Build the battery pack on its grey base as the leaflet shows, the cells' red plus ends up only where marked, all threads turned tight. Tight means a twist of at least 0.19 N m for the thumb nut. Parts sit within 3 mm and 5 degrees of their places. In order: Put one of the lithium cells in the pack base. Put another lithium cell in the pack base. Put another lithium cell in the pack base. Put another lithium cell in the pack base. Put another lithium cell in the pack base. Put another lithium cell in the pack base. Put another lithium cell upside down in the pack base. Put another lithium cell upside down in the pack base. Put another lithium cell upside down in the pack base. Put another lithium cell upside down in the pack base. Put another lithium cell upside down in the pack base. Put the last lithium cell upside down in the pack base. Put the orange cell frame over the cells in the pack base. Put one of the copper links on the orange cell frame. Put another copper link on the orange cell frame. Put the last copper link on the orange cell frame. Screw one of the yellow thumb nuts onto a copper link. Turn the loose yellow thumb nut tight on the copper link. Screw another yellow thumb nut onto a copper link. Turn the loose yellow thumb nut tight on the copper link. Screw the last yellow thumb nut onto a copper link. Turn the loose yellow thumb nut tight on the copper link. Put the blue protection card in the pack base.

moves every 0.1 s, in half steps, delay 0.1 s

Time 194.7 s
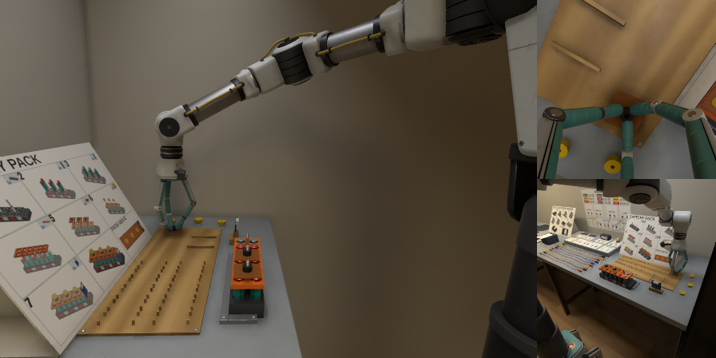C512 R433581451500600500400500491012t500488698i511505698m489508698e515464447

R577414444e564436569
R589412435t500510497i485494495
R596420429
R601430425
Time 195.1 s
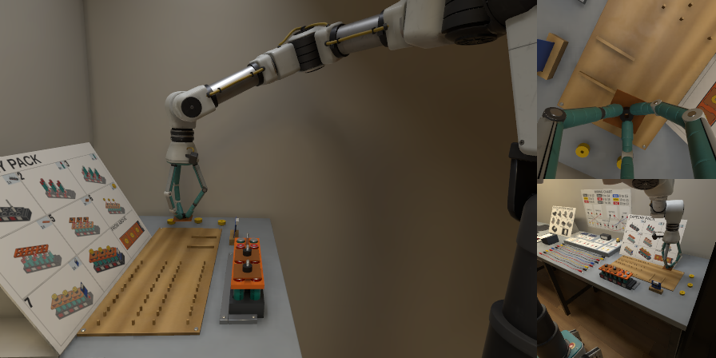C512 R442569444499600501400499491012t500488698i511505698m489508698e525454457

R606446422
R611460417
R613478414
R615490414
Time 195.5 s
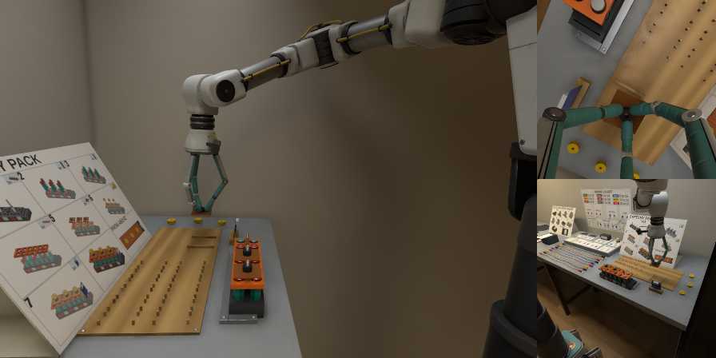C512 R460559431499600501400499491012t500488698i510506698m489507699e536450466

R615496414e543502524
R611500417e538502519
R594498431
R573498445
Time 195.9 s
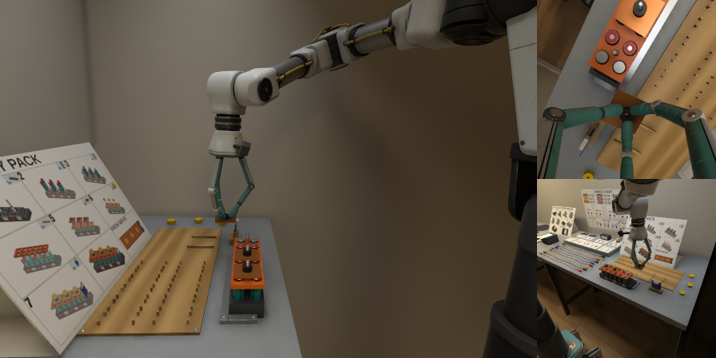C512 R478559417499600501400499491012t500488698i510506698m489507699e544450469

R547498466
hold
R512498491
Ri485494494
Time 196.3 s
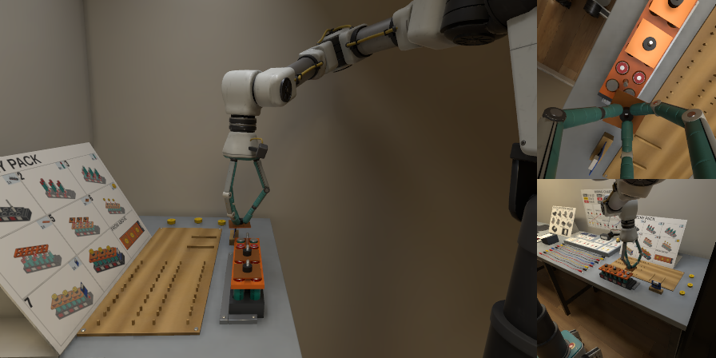C512 R485559412500600500400500491012t500488698i510506698m489507699e546451471

hold
hold
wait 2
R500498498
hold
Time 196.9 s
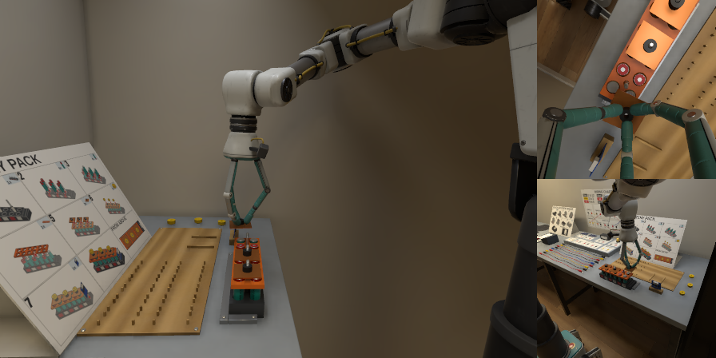C512 R485559412500600500400500491012t500488698i510506698m489507699e546451471

hold
R501498498
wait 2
R513498485500502500500
R523500469500506500500
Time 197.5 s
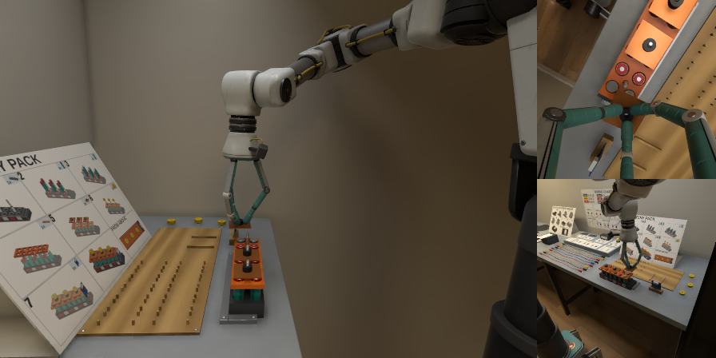C512 R485559412500600500400500491012t500488698i510506698m489507699e546451470

R533502459500508502500
R535502456500508502500
R527504467500506502500
R516504480
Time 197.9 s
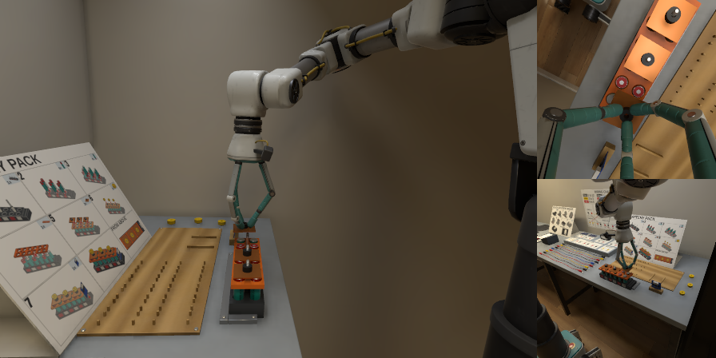C512 R488560408500600500400500494012t500488698i510506698m489507699e545452470

R506508492500502500500
R503510497
R504518499
R503524497
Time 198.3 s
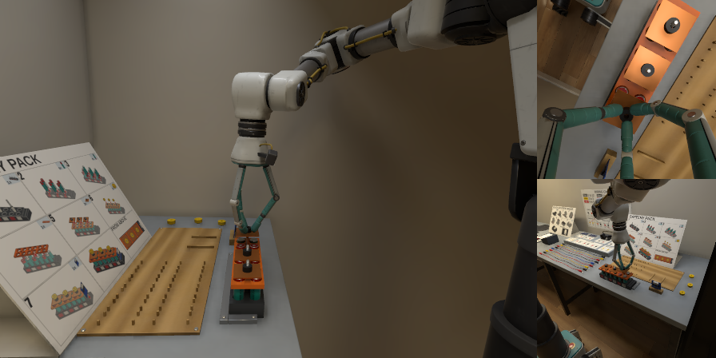C512 R490561405499600500400499496012t500488698i510506698m489507699e544452470

R503526497i484495494m516489493
R501522498
R501516498
hold
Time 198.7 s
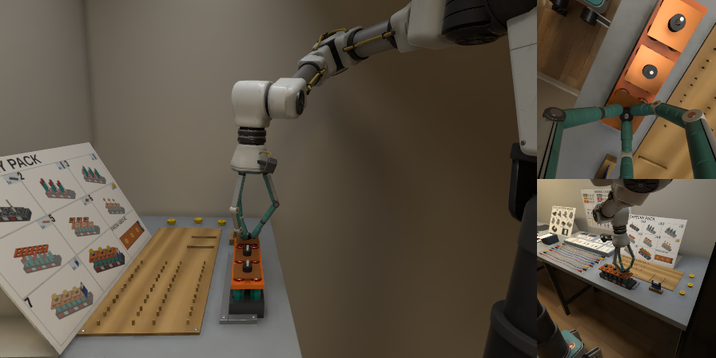C512 R490565405499600500400499496012t500488698i510506698m488507699e543454469

hold
R502500500t499509497i485493494m517491493
hold
Ri487490494m518493493
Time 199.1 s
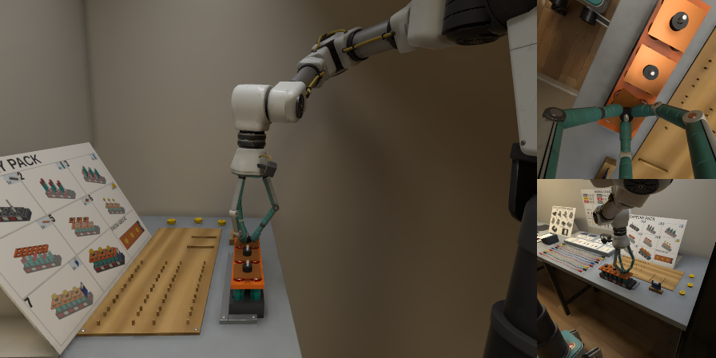C512 R490567405499600500400499496012t500488698i509508698m488506699e542454469

Rt499505499i492493497m513496496
Rt499505499m513497496
R503498497500492500500t499506498
R503498497500478500500t499506498i490494496e500494500
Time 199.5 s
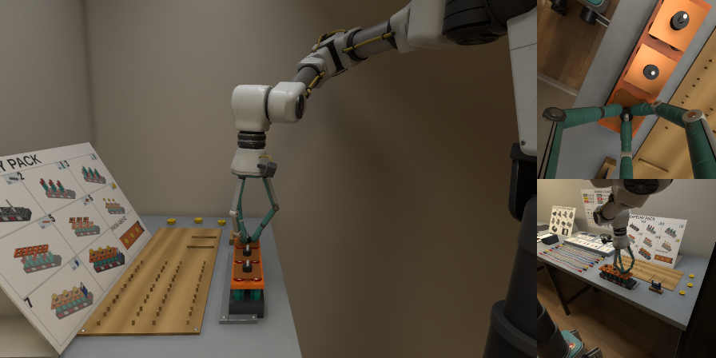C512 R490567405499600500400499497013t500487699i510507699m488506699e542454469

R503498497500466500500t499507498m512494495
R503498497500458500500e507500504
R501498498500462500500t499507498m512492495
hold
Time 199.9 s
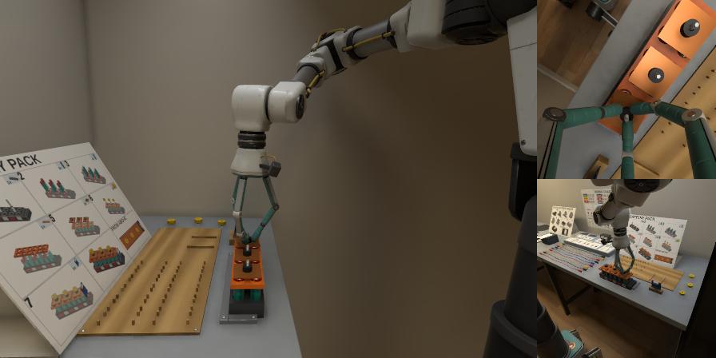C512 R490567405499600500402499482012t500487699i511505699m489508698e542454469

Rt499507498i489496496m513492495
Rt499507498
Rt499507498i488496495
Ri487496495
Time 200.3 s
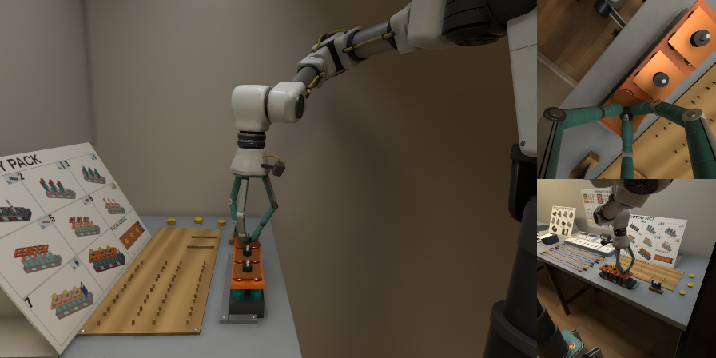C512 R490567405499600500404500472012t500487699i511505699m489508699e542454469

R503496497500502502500t499508497i487495495m514491494
R503496497500510502500t499508497
R503498497500522500500t499508497
R501498498500532500500t499508498i487495495
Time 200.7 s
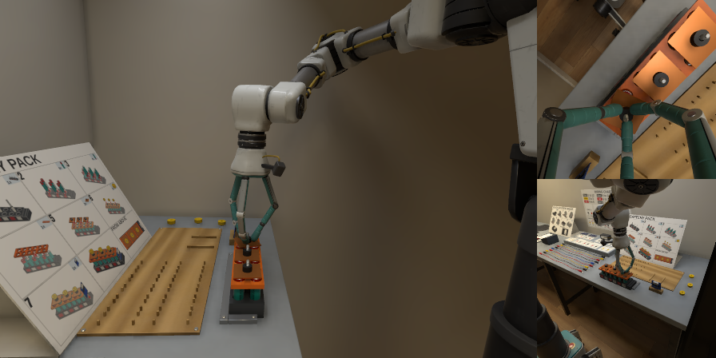C512 R490567405499600500404499473012t500488698i510506698m489507699e543454469

R501498498500536500500
R501496498500536500500
R501496498500534500500t499509497i486495494m515490493
R501498498500526500500t499509497i485495494m516490493
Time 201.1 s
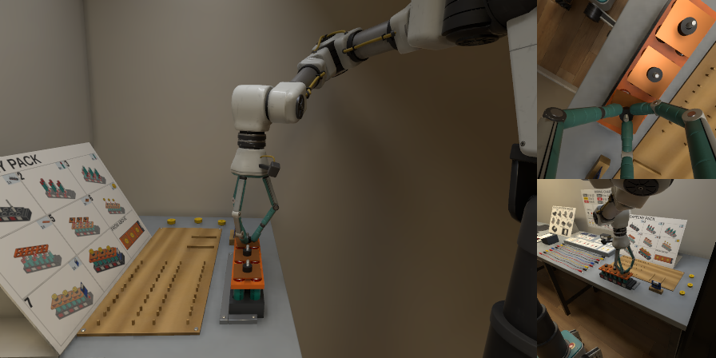C512 R490567405499600500400499490012t500487699i510506698m489507699e543455469

hold
Rt499510496
Rt499510496
hold
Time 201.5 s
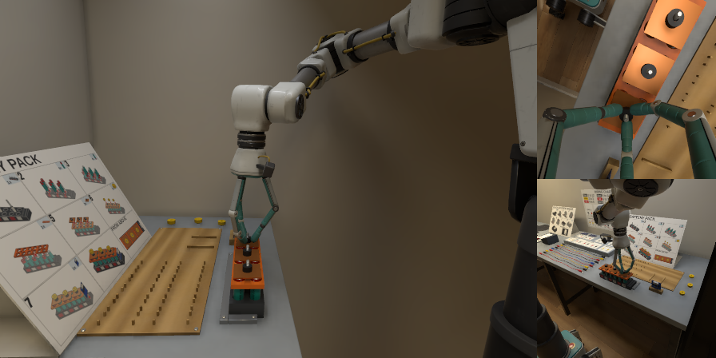C512 R490567405499600500400499501012t500488699i510506698m489507698e543455469

hold
Rt500505499i492497497m508495497
Rt500500501i500500501m500500501
Rt500499500i501500500m499500500
Rt500499500i501501500m499501500
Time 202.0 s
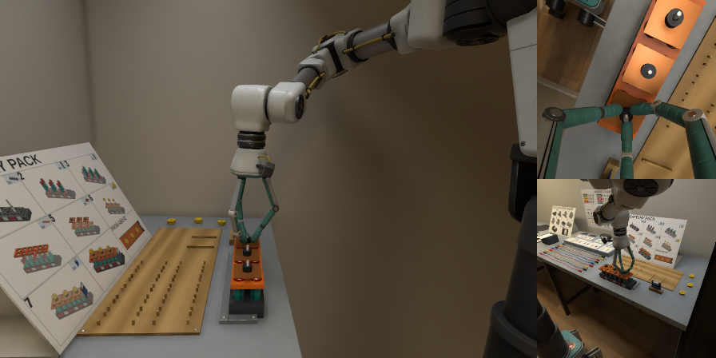C512 R490567405499600500400499501014t500487699i511506699m488508699e543455469

Rt500498499i501501499m499501499
Rt500497500i502502500m498501500
Rt500492500i507504500m493504500
Rt500493501i507504501m493503501
Rt500495501
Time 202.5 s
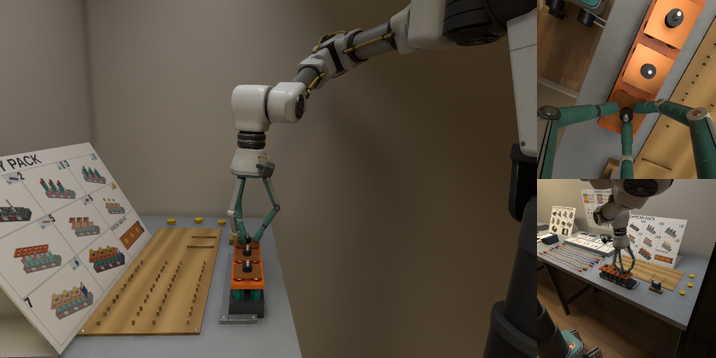C512 R490567405499600500400499501022t500482699i515509699m485510699e543455469

Rt500497501i503502501m497501501
R504486499
R504464499m498501500
R496446516500488500500
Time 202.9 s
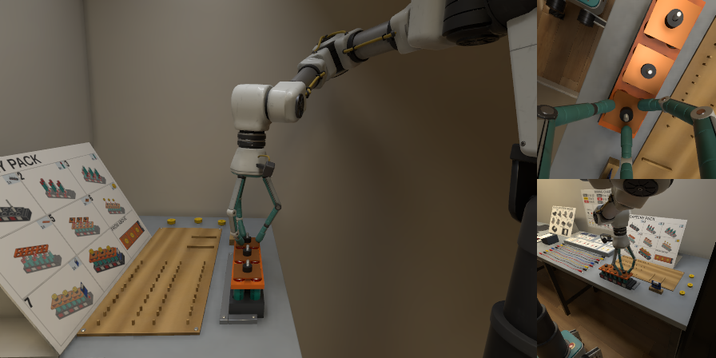C512 R490567405499600500400499501034t500476700i520512700m480512700e543455469

R484442545500468500500m500499500
R470454580502442500500m501500500
R461472607502422500500
R454486623502410500500
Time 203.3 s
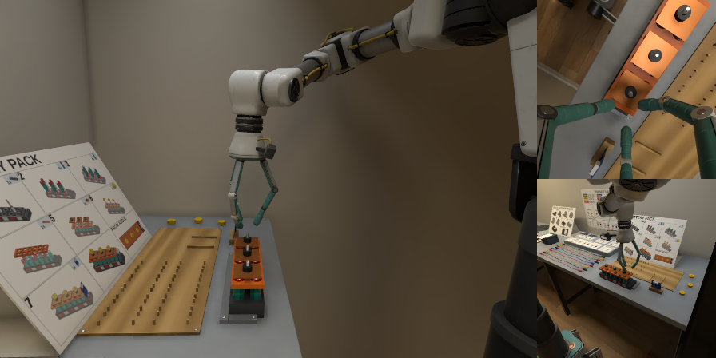C512 R487558412499600500401499483035t500476700i520512700m479512699e548453471

R452496629500404500500
R451500634500400500500
R451500634500400500500
R451498634502398500500e507492504
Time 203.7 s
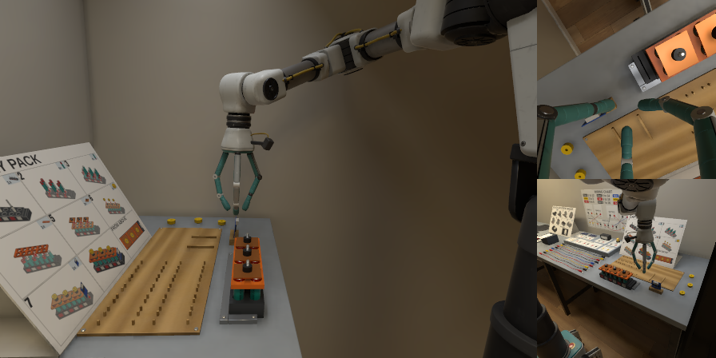C512 R480558433500600500423499437035t500476700i520512700m479512699e555452474

R451500634502398500500
R449498634502398501500
R448500632502398501500
R452506629500400502500
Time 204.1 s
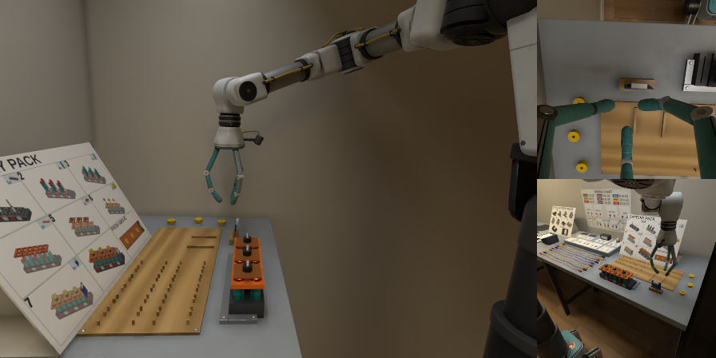C512 R472558455500600499467500406035t500476700i520512700m479512699e555451474

R456520622500400500500
R464550597500404500500
R478586561502412501500e440520474
R490602527502432501500
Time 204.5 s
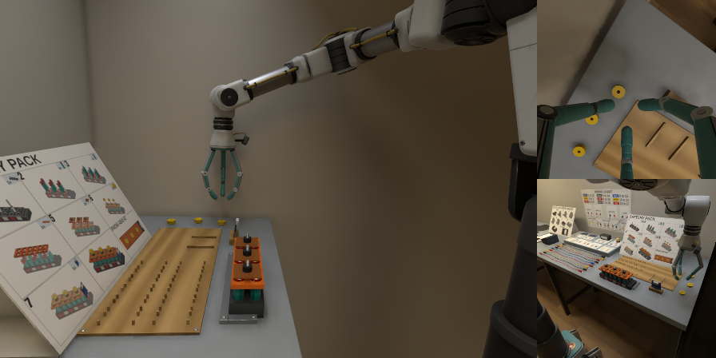C512 R465563473501600499519498402035t500476700i520512700m479512699e550452472

R500594508502458501500
R502568501
R504540499
R503518497
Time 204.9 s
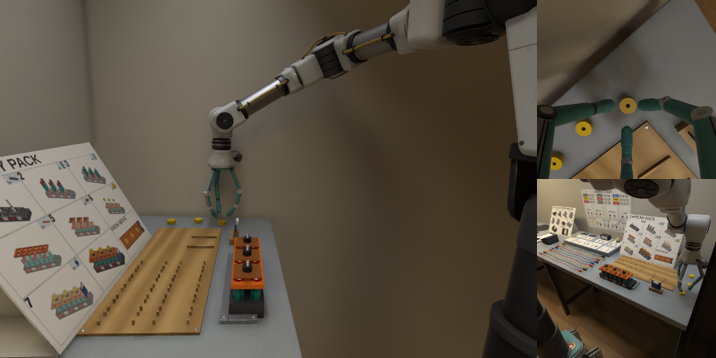C512 R464578476501600499542499409035t500476700i520512700m479512699e543456469

hold
hold
hold
hold
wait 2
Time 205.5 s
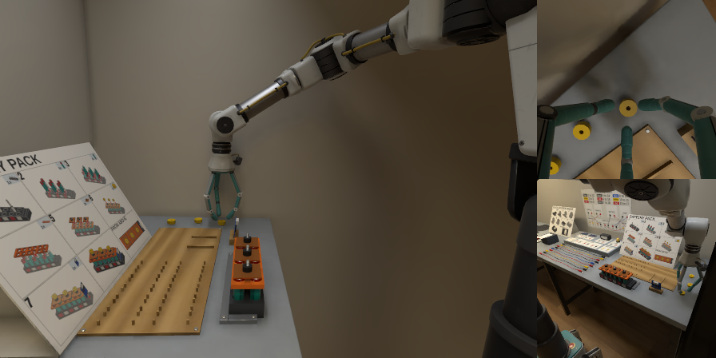C512 R464579476500600500542500409035t500476700i520512700m479512699e542457468

hold
R503496497
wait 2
R507506496500500502500
R510518498
R510528498
R506528499
R503520497
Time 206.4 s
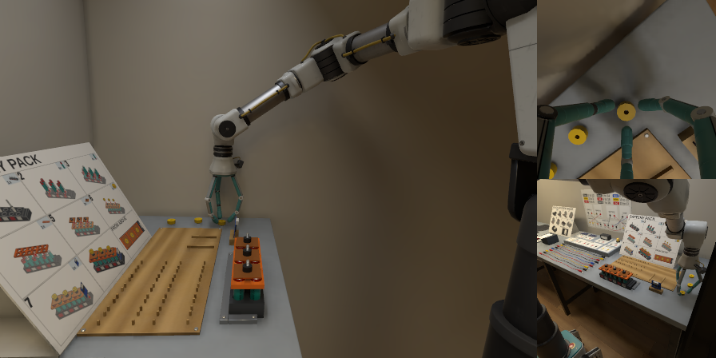C512 R465583476500600500542500409035t500476700i520512700m479512699e542457468

hold
hold
hold
hold
Rt500506500i495497500m504497500
